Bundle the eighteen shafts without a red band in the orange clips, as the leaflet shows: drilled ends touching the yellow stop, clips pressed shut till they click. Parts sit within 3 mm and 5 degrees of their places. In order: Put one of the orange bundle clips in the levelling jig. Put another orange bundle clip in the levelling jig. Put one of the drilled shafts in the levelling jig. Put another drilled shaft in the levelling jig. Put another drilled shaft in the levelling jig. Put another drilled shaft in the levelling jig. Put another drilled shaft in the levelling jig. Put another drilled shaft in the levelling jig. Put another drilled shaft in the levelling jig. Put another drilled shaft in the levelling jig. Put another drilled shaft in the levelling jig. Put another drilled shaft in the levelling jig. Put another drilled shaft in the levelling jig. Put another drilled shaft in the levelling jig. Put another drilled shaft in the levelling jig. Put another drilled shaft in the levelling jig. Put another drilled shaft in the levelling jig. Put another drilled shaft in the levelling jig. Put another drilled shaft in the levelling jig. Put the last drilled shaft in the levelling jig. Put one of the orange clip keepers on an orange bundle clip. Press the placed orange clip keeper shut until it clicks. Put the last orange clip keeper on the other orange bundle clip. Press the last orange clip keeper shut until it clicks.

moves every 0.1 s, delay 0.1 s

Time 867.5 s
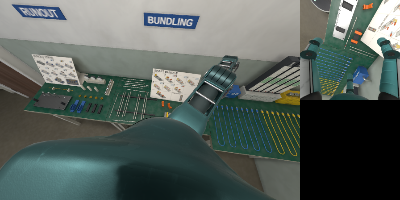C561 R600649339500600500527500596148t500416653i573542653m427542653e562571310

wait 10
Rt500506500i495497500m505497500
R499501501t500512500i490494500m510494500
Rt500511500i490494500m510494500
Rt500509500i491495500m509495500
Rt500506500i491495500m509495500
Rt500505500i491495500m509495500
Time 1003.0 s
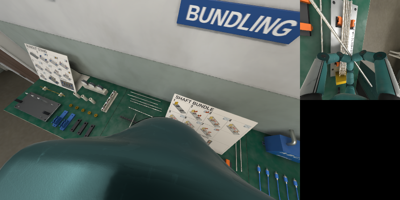C561 R573658218510593465430482431002t500493637i512507636m493504636e510645245

R505499498506510501500
R508499497510518502500
R511503495514525501500
R512507494517529500500i491495494
R512511494517529498500t500506495i490494493m508496493
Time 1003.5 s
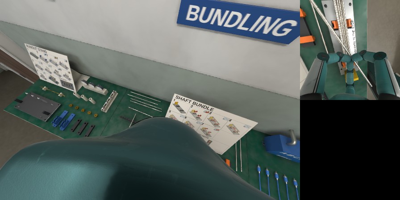C561 R577659216499599484410492458002t500493637i512507636m493504636e517644241

R510515495514525497500t500507494i489494492m509495492
R506517496509517498500
R503517498505510498500
R501514500
R500510500
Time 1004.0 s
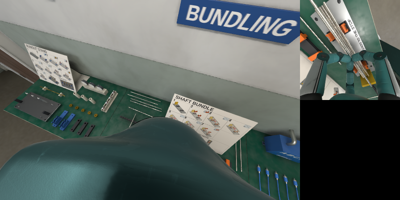C561 R581668215500600500401500485002t500493636i512507636m493504636e515644241

R500505500t500505496i492495495m506496495
R500502500500500500500
hold
R500499500
hold
R499502500
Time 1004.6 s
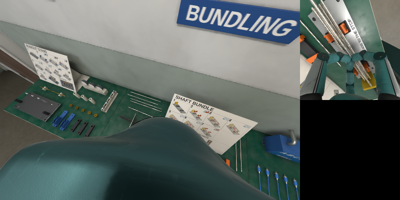C561 R581669215500600500401500484002t500493636i512507636m493504636e514644241

R498506500
R497508500
R497507501
R497506501
R497505501
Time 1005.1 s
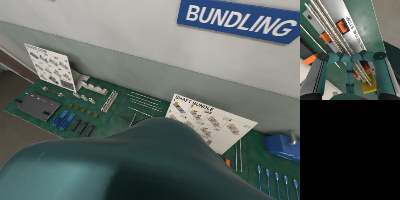C561 R580673215500600500401500484002t500493636i512507636m493504636e512644243

R497503501
R497502501
R496501501i491495494m507496494
R495500502t500506495i490494493m508496493
Rt500507494i489494492m509495492
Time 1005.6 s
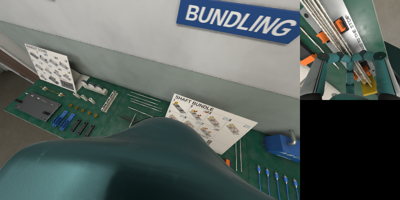C561 R578674216500600500401500484002t500493636i512507636m493504636e510645244

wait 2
Rt500505495i490494493m507496493
R497499501t500498498i496498497m500500497
R498497501t500490501i502501500m493504500
R498495501t500488502i505503501m490506501
R502491501500497500500t500489501i506503501m490506501
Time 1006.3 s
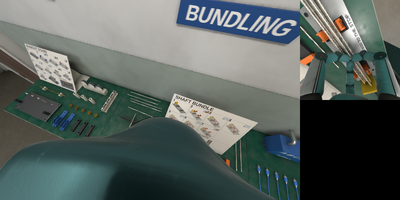C561 R578672216500600500401500484012t500485637i513508636m488507636e511645244

R507490501499493502500t500495500m494504501
R516492502499484504500t500499499i502501500m498501500
R526495504498476506500
R534498505496468508500
R539501507495463508500
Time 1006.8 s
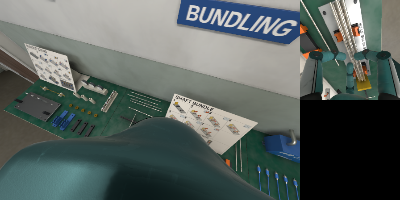C561 R588669217492600494413490451023t500481636i517510636m483510637e526642237

R543502508495460507500
R545503508495460506500
R546504507494460504500
R547504507494459502500
R546504506495458500500
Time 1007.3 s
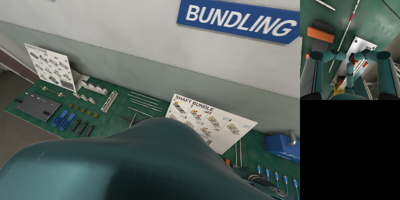C561 R613671220492597476471475407023t500481636i517510636m483510637e551630235

R544504505496458500500
R541504504498457499500
R536504504499456499500
R530503503500456499500
R524502502501456500500
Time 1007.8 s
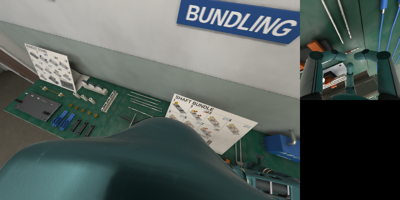C561 R634673222514596475546471416023t500481636i517510636m483510637e570613235

R517500502501455501500
R511499502501454501500
R505498502502454502500
R501498503502453503500
R498497504500453504500
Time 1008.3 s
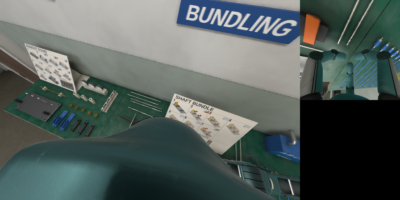C561 R640673224525597495595475480023t500481636i517510636m483510637e579599234

R496496504499453504500
R496496505499452504500
R496497507499451504500
R499496509498452503500
R501497511497452503500
